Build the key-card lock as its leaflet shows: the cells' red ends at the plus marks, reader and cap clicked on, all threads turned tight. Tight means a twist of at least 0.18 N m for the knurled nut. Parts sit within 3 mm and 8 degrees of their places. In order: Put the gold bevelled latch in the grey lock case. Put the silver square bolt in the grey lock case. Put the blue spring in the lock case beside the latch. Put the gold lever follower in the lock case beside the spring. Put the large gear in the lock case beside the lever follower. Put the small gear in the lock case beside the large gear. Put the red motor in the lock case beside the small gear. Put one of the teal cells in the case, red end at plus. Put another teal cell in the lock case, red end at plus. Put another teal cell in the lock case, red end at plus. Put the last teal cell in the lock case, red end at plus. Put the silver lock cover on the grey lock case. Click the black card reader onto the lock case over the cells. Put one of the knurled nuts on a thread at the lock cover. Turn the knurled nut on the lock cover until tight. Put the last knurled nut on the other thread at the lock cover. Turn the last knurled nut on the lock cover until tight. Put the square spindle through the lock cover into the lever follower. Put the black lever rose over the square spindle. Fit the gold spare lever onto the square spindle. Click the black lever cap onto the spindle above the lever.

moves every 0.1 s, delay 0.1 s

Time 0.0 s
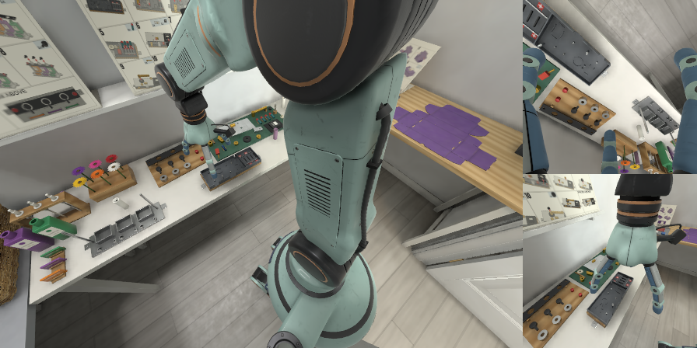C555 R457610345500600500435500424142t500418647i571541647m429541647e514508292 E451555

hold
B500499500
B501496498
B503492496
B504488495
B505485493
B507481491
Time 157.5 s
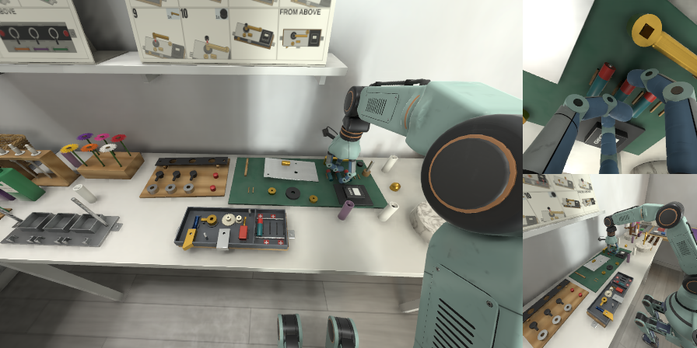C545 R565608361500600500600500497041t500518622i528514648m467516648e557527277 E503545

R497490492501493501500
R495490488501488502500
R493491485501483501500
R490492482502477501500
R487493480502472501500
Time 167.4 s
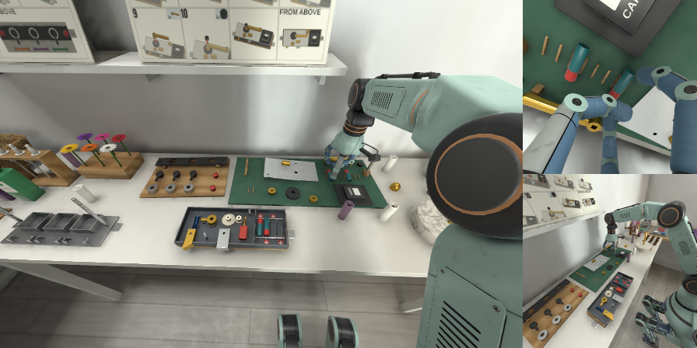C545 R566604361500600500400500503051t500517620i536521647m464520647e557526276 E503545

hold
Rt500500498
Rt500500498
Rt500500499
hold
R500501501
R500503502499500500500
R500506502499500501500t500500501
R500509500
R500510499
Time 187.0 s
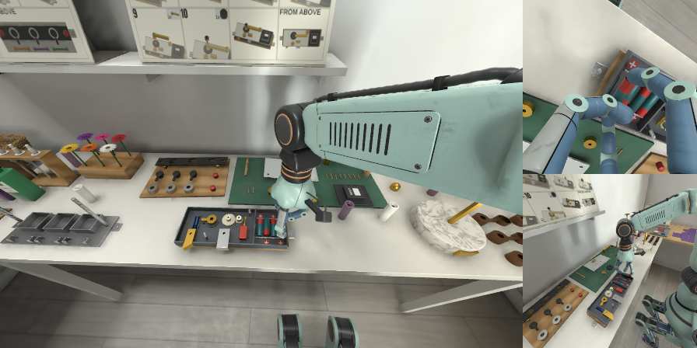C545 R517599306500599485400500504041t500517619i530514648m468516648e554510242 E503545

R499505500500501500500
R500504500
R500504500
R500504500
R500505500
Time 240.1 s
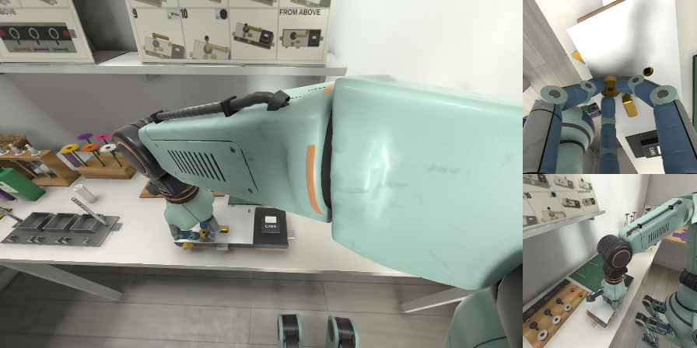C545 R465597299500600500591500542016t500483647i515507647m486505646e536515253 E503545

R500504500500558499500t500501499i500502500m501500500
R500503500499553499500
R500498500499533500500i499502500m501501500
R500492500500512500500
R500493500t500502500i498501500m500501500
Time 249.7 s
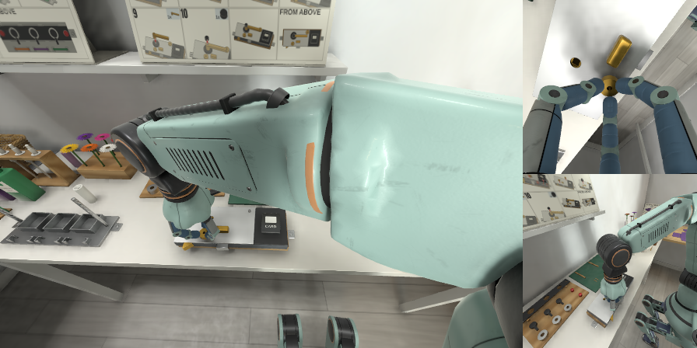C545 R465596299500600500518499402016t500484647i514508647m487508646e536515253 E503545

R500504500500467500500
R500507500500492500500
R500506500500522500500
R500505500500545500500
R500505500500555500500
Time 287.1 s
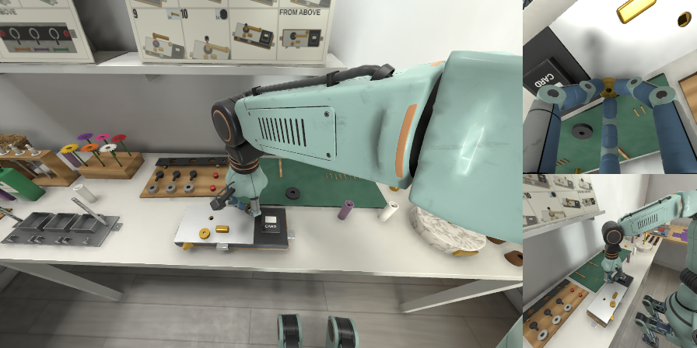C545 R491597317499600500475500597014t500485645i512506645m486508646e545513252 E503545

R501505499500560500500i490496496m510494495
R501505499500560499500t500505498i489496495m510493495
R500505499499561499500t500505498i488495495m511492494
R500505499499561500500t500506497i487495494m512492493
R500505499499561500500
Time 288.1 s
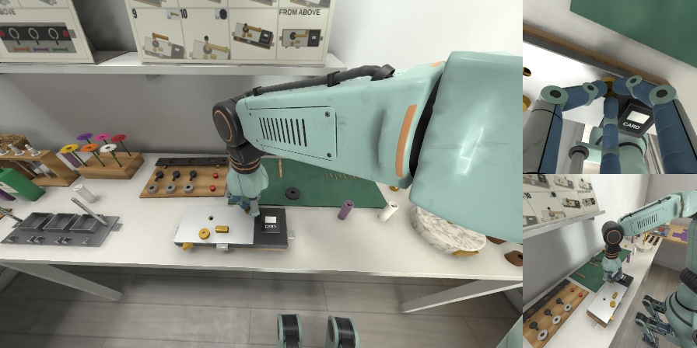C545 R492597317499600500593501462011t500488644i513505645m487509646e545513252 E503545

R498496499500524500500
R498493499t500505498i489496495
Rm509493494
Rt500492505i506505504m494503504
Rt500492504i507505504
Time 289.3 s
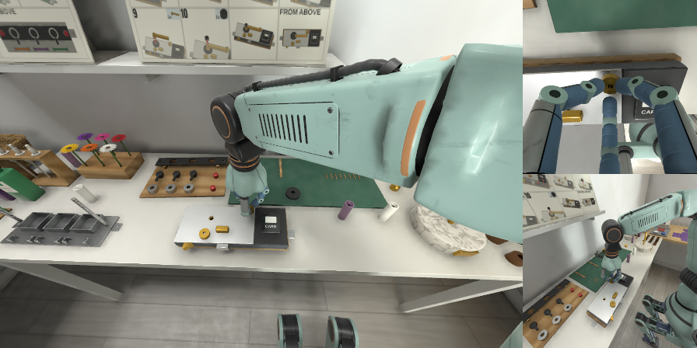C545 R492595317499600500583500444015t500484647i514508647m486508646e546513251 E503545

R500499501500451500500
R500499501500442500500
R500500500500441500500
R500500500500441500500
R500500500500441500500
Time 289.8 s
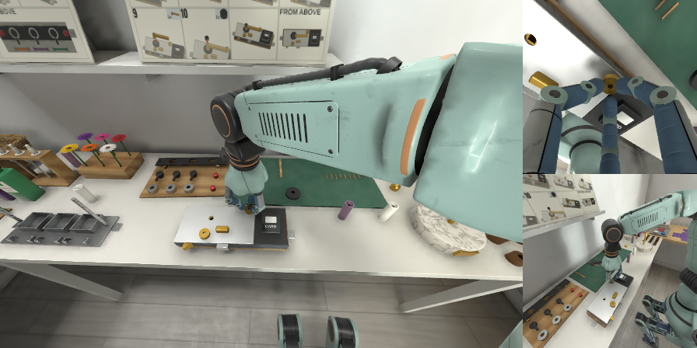C545 R492595317500600500591500541015t500484647i514508647m486508646e546513252 E503545

R500501500500442500500
R500501500500441500500
R500500500500441500500
R500500500500441500500
R500501500500441500500
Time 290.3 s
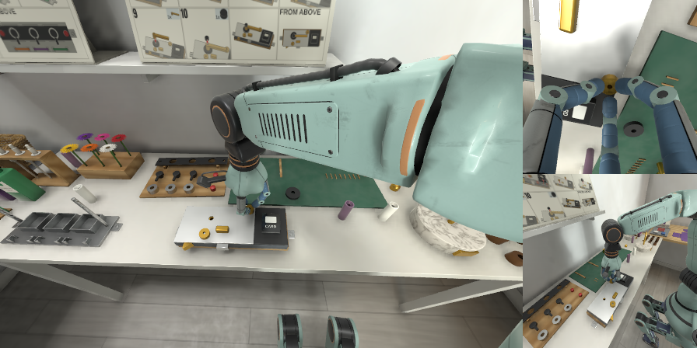C545 R492595317500600500504500600015t500484647i514508647m486508646e546513252 E503545

R500501500500442500500
R500501500500441500500
R500500500500441500500
R500500500500441499500
R500500500500441499500
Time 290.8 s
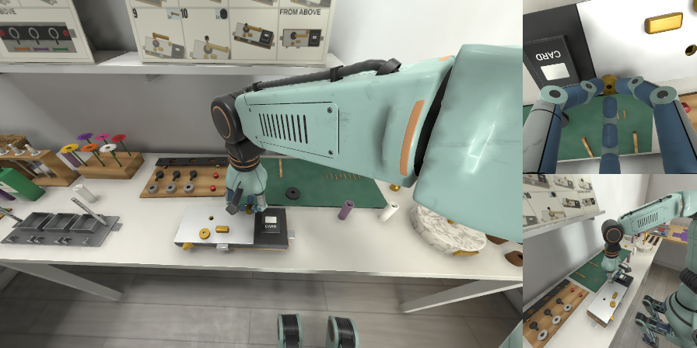C545 R492595317500600500412500548015t500484647i514508647m486508646e546513252 E503545

R500501500500441500500
R500501500500442500500
R500500500500441500500
R500500500500441500500
R500501500500441500500
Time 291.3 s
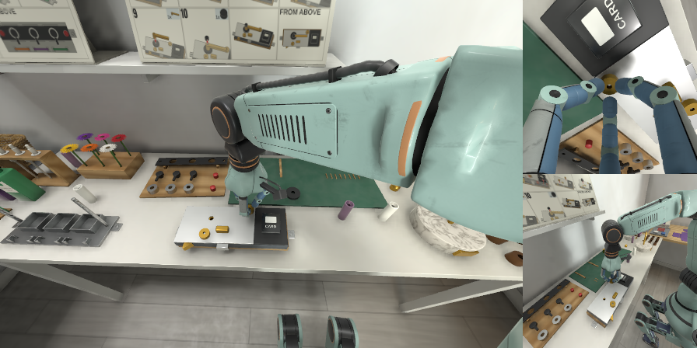C545 R492596317500600500418500443015t500484647i514508647m486508646e546513252 E503545

R500501500500442500500
R500501500500441500500
R500500500500441500500
R500500500500441500500
R500501500500445500500
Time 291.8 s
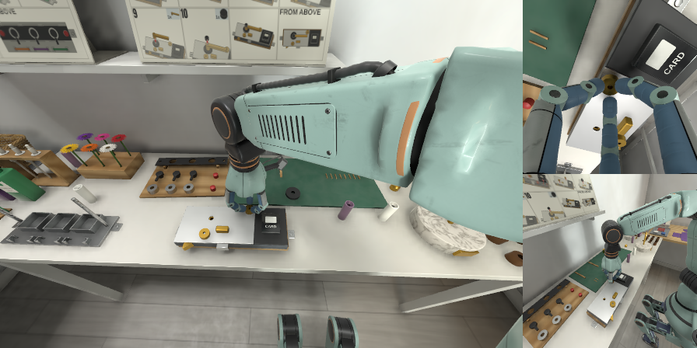C545 R492596317500600499514500401015t500484647i514508647m486508646e545513252 E503545

R500504500500466500500
R500507500500491500500
R500505500500522500500
R500505500500547500500
R500505500500558500500
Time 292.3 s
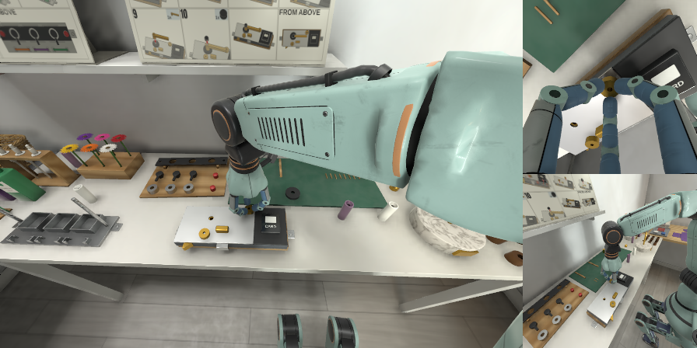C545 R492597317500600500510500400015t500484647i513507646m486508646e545513252 E503545

R499505500500560500500
R499505500500561500500i501502502
R499505500500560500500i501503502
R499505500500560500500
R500505500500560500500i501504503
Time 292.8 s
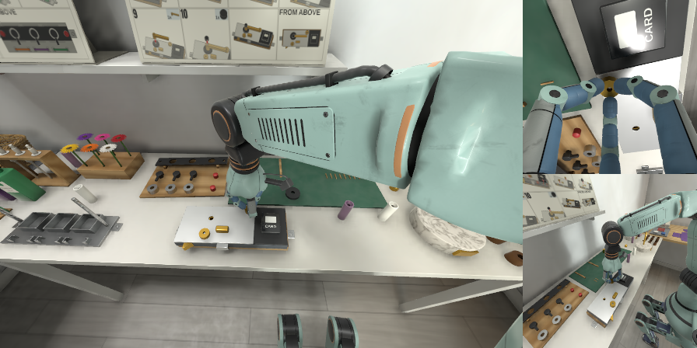C545 R492597317500600500415500447015t500484647i513506645m486508646e545513252 E503545

R500505501500560500500m500499501
R500505501500561500500i502505503
R499505501500560500500
R500505501500561500500i502505503
R500505500500560500500
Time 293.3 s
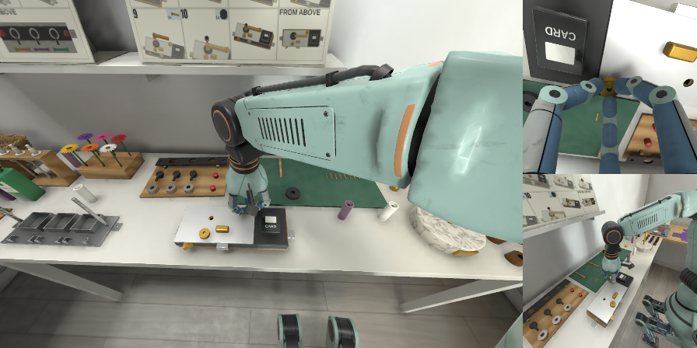C545 R492597317499600500415500552015t500484647i513506646m486508647e545513252 E503545

R500505500500560500500i503506503
R500505500500560500500
R500506500499560499500t500500499i504506503m500500499
R500506500499560499500i504507503
R500506501500560500500
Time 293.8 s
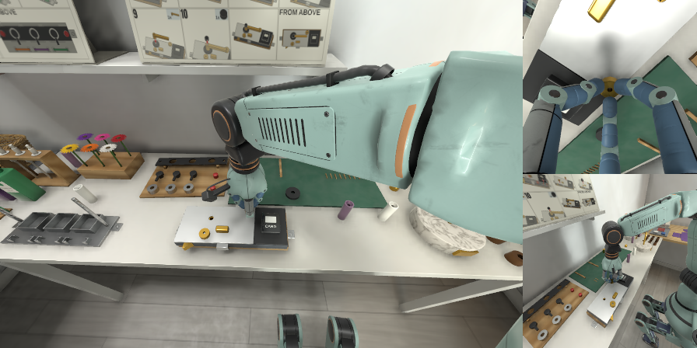C545 R492597317500600500507500600015t500484646i512507646m486508647e545513252 E503545

R501505500500561500500t500500501i505507503
R501505500499561500500t500500501
R500505500499560500500m501499500
R500505500499559499500i505507504
R500505500499560499500i506507504
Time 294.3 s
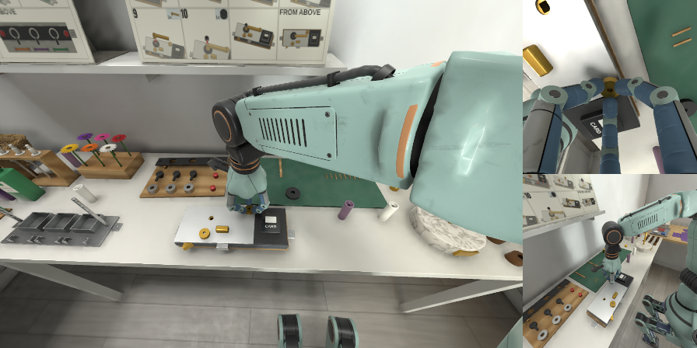C545 R492597317499600500593501537015t500484647i513508646m486508647e545513252 E503545

R500505500500560500500m501499500
R501505500500561500500
R501504500499556500500
R500499500499536500500i506507504
R500494499
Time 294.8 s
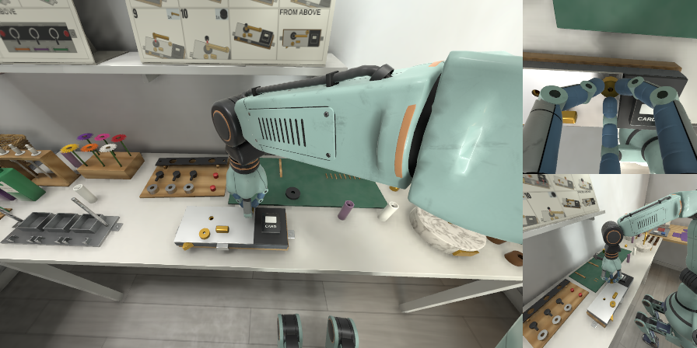C545 R492597317500600500584500446018t500484647i516511648m486508647e545513252 E503545

R500494499500503500500i501500501
R500497500i497495498
Ri496494497
hold
R500500500500496500500
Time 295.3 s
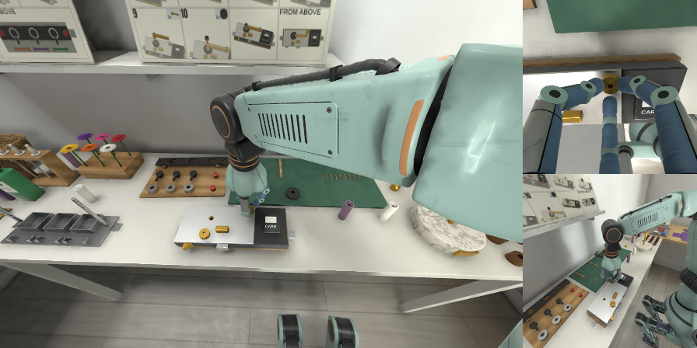C545 R492595317500600500583500444016t500484647i515509647m487508647e546513252 E503545

R500500500500476500500
R500500500500454500500
R500500500500443500500
R500500500500441500500
R500501500500441500500
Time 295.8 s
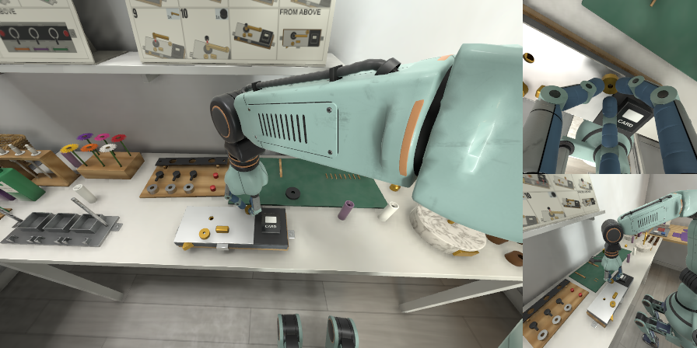C545 R492595317500600500598500519016t500484647i514508647m487508647e546513252 E503545

R500501500500440500500
R500500500500441500500
R500500500500442500500
R500501500500441500500
R500501500500441500500
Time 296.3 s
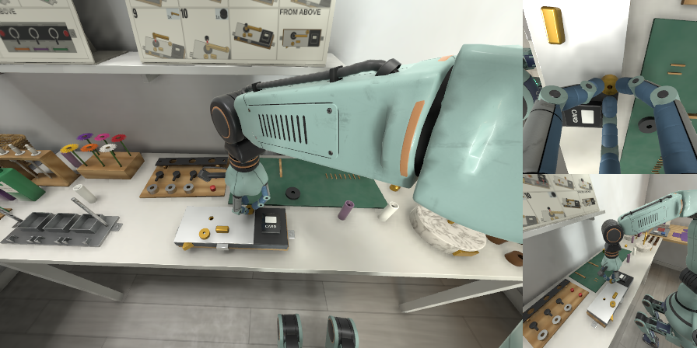C545 R492596317500600500526500596016t500484647i514508647m487508647e546513252 E503545

R500500500500441500500
R500500500500441500500
R500501500500441499500
R500501500500441499500
R500500500500441500500
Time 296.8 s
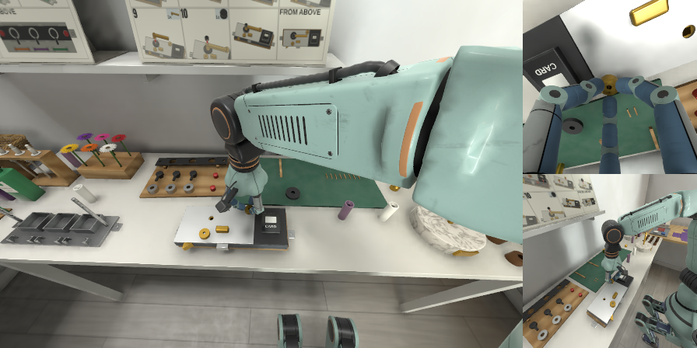C545 R492596317500600500425500567016t500484647i514508647m487508647e546513252 E503545

R501500500500441500500
R501501500500442500500
R500501500500441499500
R499501500500441499500
R500500500500440500500
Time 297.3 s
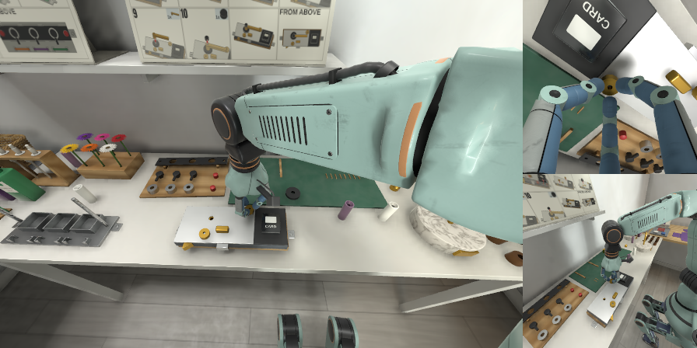C545 R492596317500600500407500463016t500484647i514508647m487508647e545513252 E503545

R500500500500441500500
R500500500500441500500
R500501500500441500500
R500501500500441500500
R500500500500442500500
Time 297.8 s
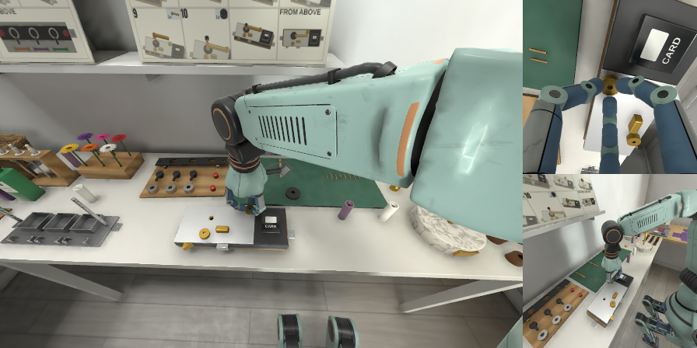C545 R492596317500600500492500400016t500484647i514508647m487508647e545513252 E503545

R500501500500445500500
R500504500500465500500
R500507500500492500500
R500505500500523500500
R500505500500547500500m499501500
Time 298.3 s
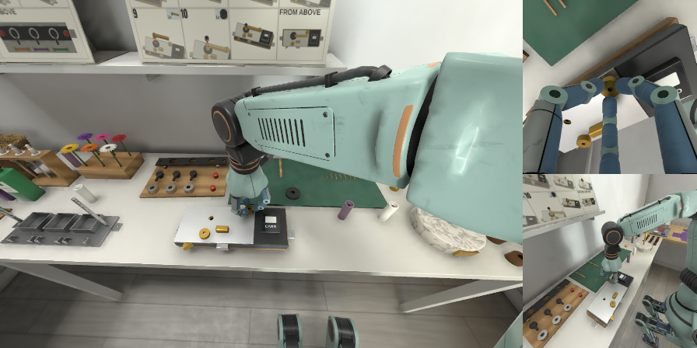C545 R492597317500600500529500404015t500484647i514507646m487508646e545513252 E503545

R500505500500558500500i499501500
R500505500500560500500
R500505500500560500500
R499504500500560500500
R499504500499560500500i499502501
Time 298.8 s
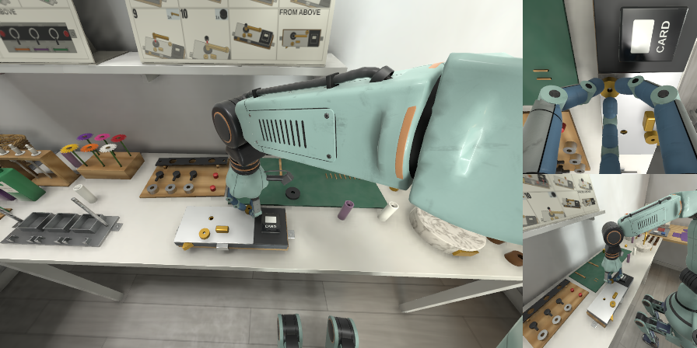C545 R492597317500600500429500430016t500484647i514507646m486508646e545513252 E503545

R499504500499560500500
R499504500500560500500m500500501
R499505500500560500500t500501499
R500505501500560500500
R500504501500560500500i500503502
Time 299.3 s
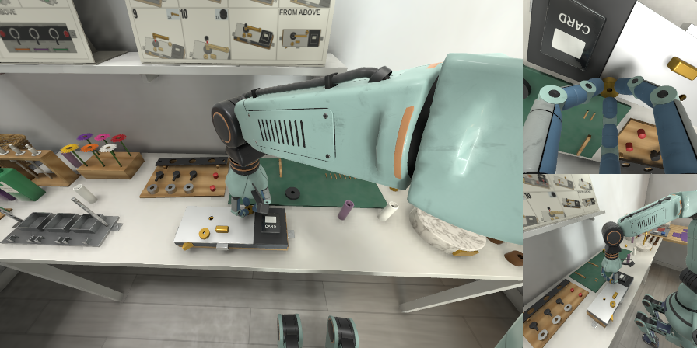C545 R492597317500600500405500532016t500484646i514507646m486508647e545513252 E503545

R499504500500560500500
R499505500500560500500
R500505501500560500500m500499501
R500505501500560500500
R500505500499560500500i500504501
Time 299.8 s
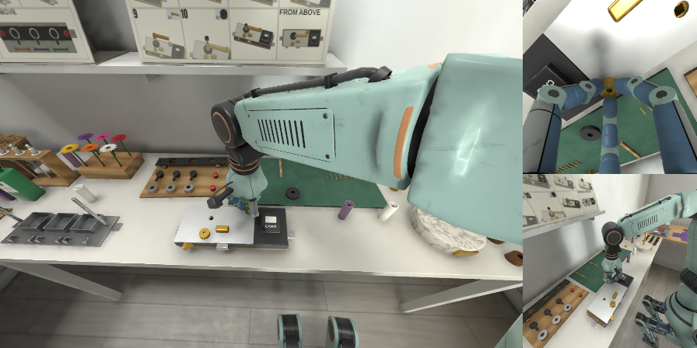C545 R492597317500600500486500599015t500484646i513507647m486508647e545513252 E503545

R500505500499560500500t500500501m500499500
R500505500500560500500
R500505500500560500500i501504501
R500505500500561500500
R500505500500561500500
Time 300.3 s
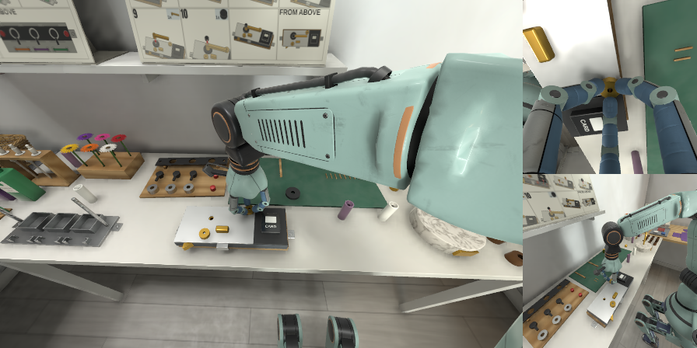C545 R492597317500600500582500557016t500484647i514508647m486508647e545513252 E503545

R500505500500560500500
R500505500499560500500
R500505500499560500500
R500503500500556500500
R500498500500536500500
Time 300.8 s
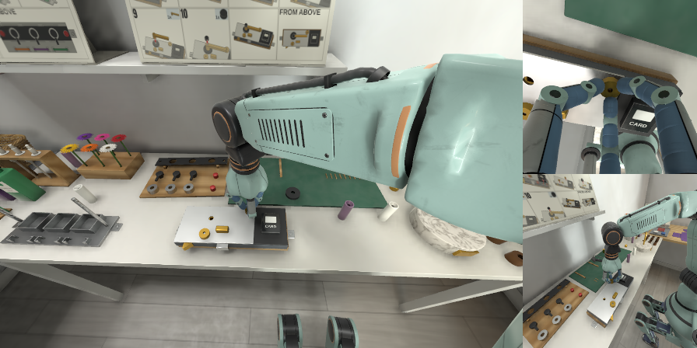C545 R492598317500600500589500454017t500484647i515510647m487509647e545513252 E503545

R500493500500514500500i498500500m499498500
R500494500i499498499
R500497500i499497499m500500499
hold
Rm500501500
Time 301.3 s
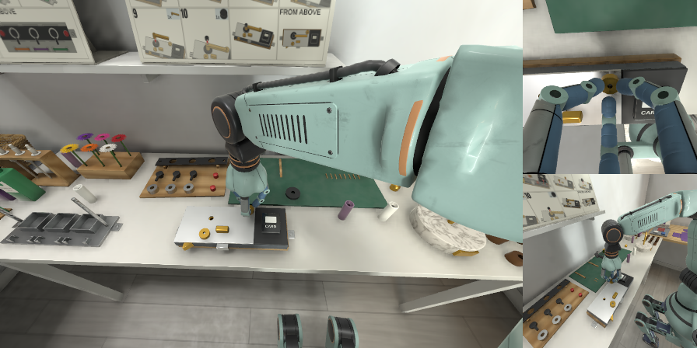C545 R492595317500600500583500444016t500484647i514509647m486507646e546513252 E503545

R500500500500496500500
R500500500500475500500
R500500500500454500500
R500500500500444500500
R500501500500441500500
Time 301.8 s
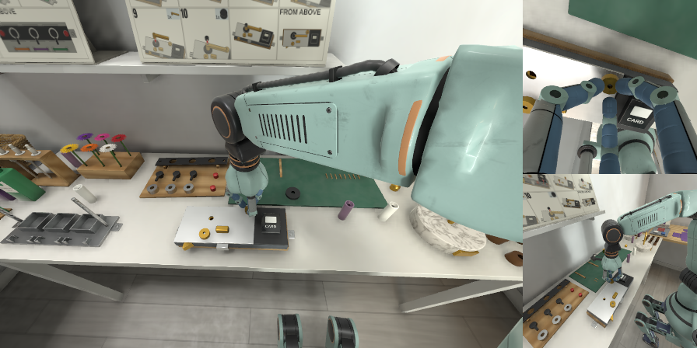C545 R492595317500600500600500498016t500484647i514508647m486508647e546513252 E503545

R500501500500441500500
R500501500500441500500
R500500500500441500500
R500500500500441500500
R500500500500441500500
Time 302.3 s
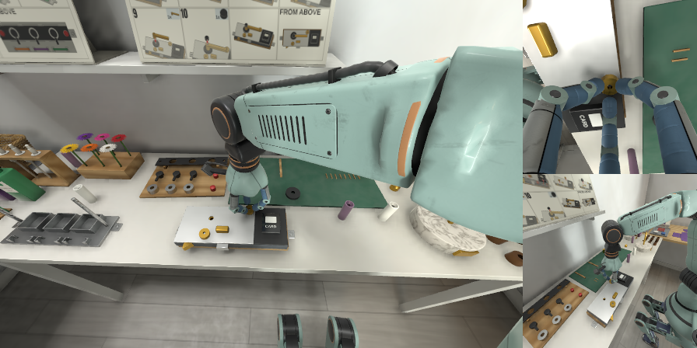C545 R492596317500600500547500588016t500484647i514508647m486508647e546513252 E503545

R500501500500441500500
R500501500500441500500
R500501500500442500500
R500500500500441500500
R500500500500441500500
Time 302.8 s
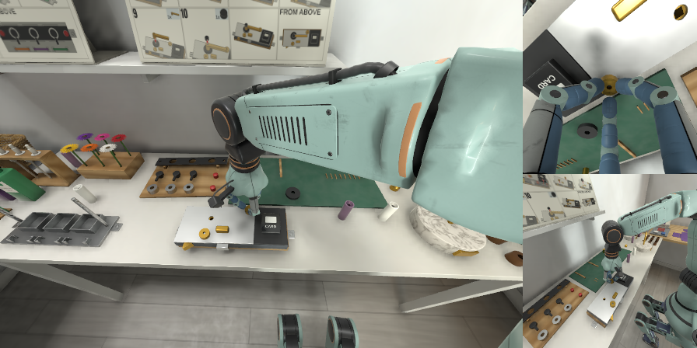C545 R492596317499600500442499581016t500484647i514508647m486508647e546513252 E503545

R500500500500441499500
R500501500500442499500
R500501500500441500500
R500501500500441500500
R500500500500441500500
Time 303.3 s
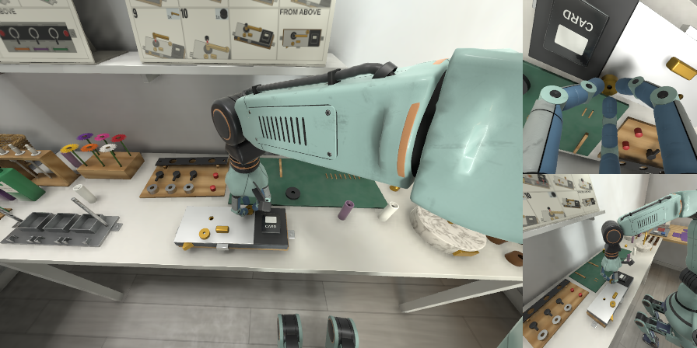C545 R492596317499600500401499484016t500484647i514508647m486508647e545513252 E503545

R500500500500441500500
R500501500500441500500
R500501500500441500500
R500500500500441500500
R500500500500441500500
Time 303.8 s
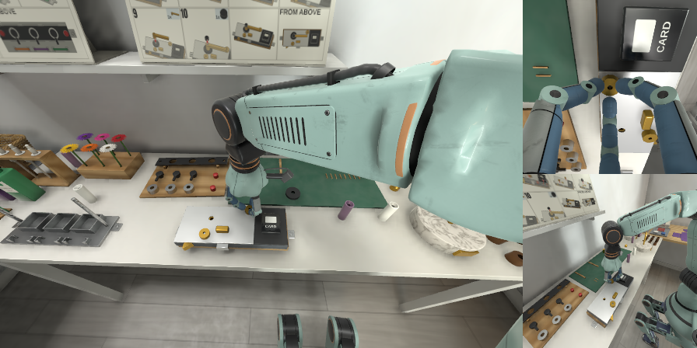C545 R492597317499600500470499405016t500484647i514508647m486508647e545513252 E503545

R500501500500441500500
R500501500501445500500
R500504500501466500500
R500506499500492500500
R500506500500523500500
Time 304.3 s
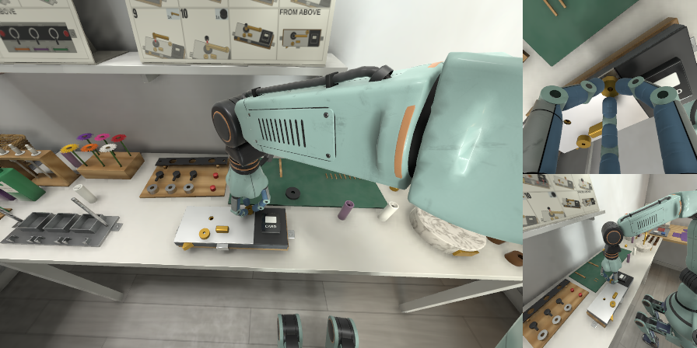C545 R492597317500600500541500409016t500484647i513508646m486508647e545513252 E503545

R499506500500547500500i501500501m501500500
R499505500500558500500t500500499
R499505500499560500500
R500505500499560500500
R500505501500560500500t500501500i500502502
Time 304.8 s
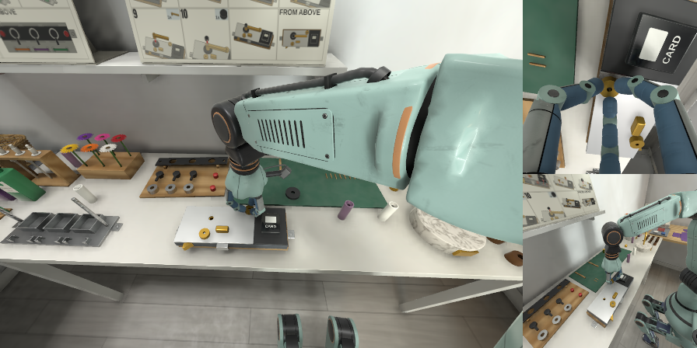C545 R492598317500600500447500415016t500483646i514506646m486508647e545513252 E503545

R499505501500560500500
R499505501500561500500i501503502
R500505501500560500500t500501500
R500505500500560500500i501504502
R500506500500561500500
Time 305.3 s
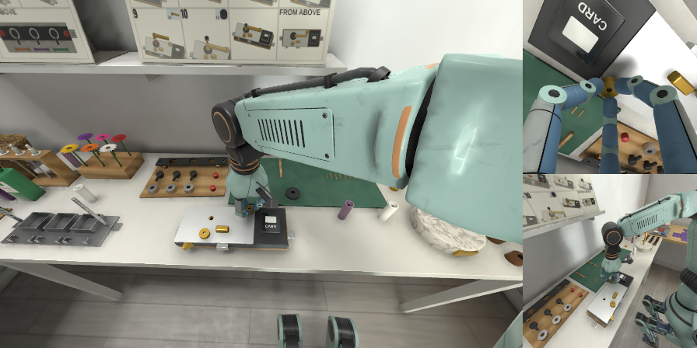C545 R492598317500600500400500510015t500484647i513507646m486508647e545513252 E503545

R500505501500561500500t500501500i501504502
R500505501500560500500
R500506501500560500500
R500506500500560500500i502504503m501499500
R500505500500561499500
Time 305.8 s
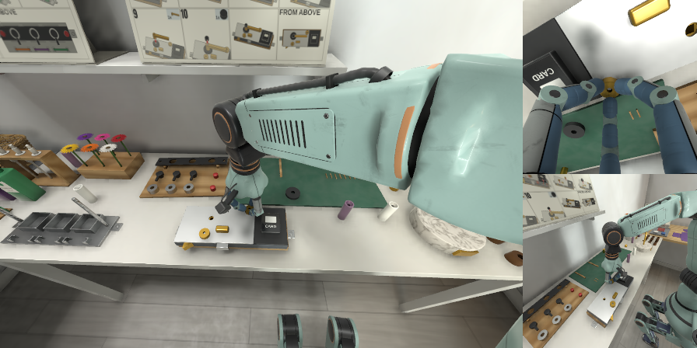C545 R492598317499600500465499594015t500484647i513507646m486509647e545513252 E503545

R500505501499560499500i502505503
R500506501499559500500m501498499
R500506500500561500500
R500506500500560500500m502498499
R500506500499560500500i503505502
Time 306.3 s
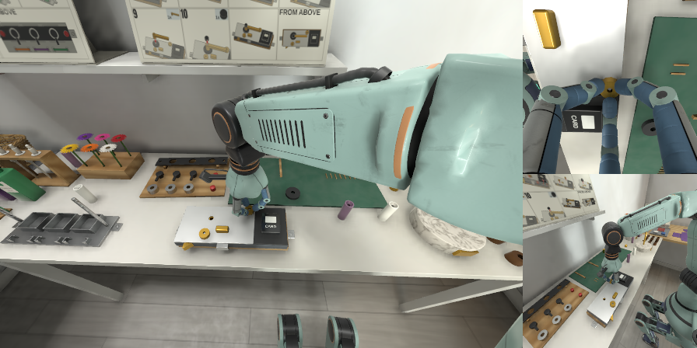C545 R492598317499600501568500574015t500484647i513508646m485509647e545513252 E503545

R501505500499560500500
R500506500499560499500
R500505500499561499500i503505503
R500505500500560500500
R500504499500557500500i501506502m501495499
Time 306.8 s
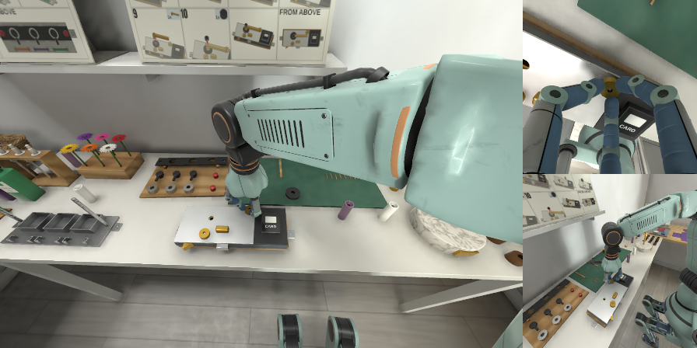C545 R492598317500600500596500472018t500484647i516511649m489511646e545513252 E503545

R500498500500536500500i499500499m499495500
R500493502t500501499i498497498m498495500
R500493501500503500500i497496498
Rm499501501
Rt500499500i499498499m499502501
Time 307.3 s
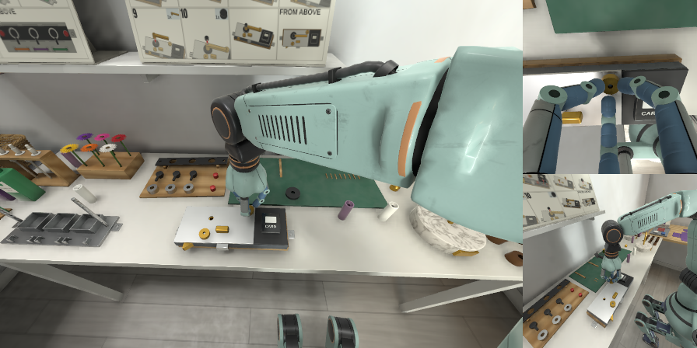C545 R492596317500600500583500444015t500485646i514509647m487506646e546513252 E503545

hold
R500500500500497500500t500493500i505502499m494504500
R501502501500479500500i506503500m493505500
R501503501500460500500
R500502500500451500500m497502500
R500501500500449500500
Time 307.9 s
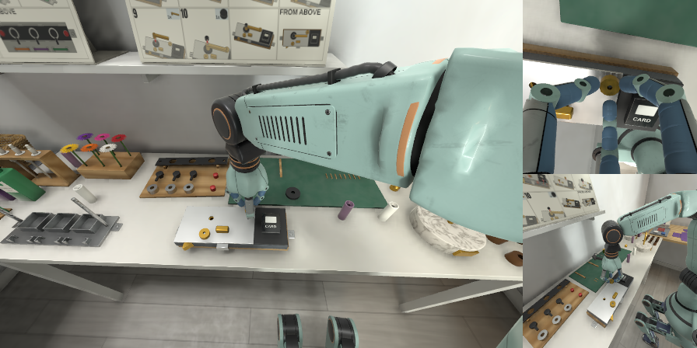C545 R492596317500600500598500480029t500478646i519511647m480511647e545513252 E503545

R500500500500449500500t500499501
R500500500500449500500
R500500500500449500500
R500500500500449500500
R500500500500449500500
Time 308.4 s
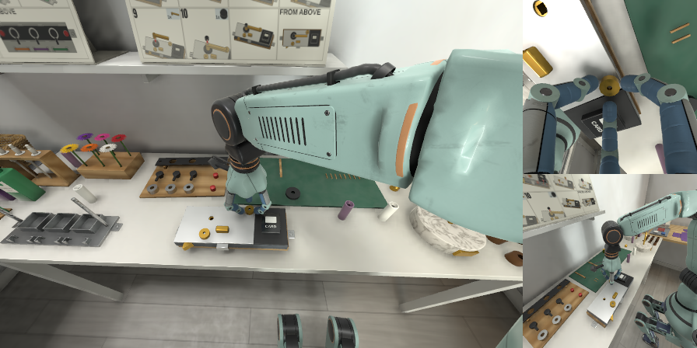C545 R492597317500600500573500569030t500477647i520511647m480511646e545513252 E503545

R500501500500452500500
R500504500500470500500
R500506500
R500507500
R500506500500500500500
